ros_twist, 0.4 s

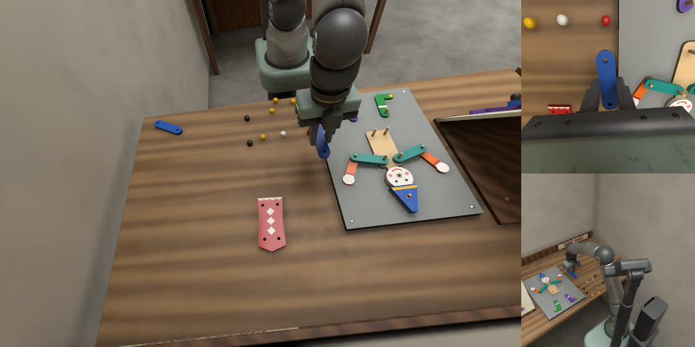R 523 1 84, 1 0 -100, -4 100 0, 24. Camera 853 -127 517, -51 -3 -86, 10 99 -9

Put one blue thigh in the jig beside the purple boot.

twist: {linear: {x: -0.110, y: 0.225, z: -0.003}, angular: {x: -0.02, y: 0.00, z: 0.55}}
gripper: {position: 0.001}
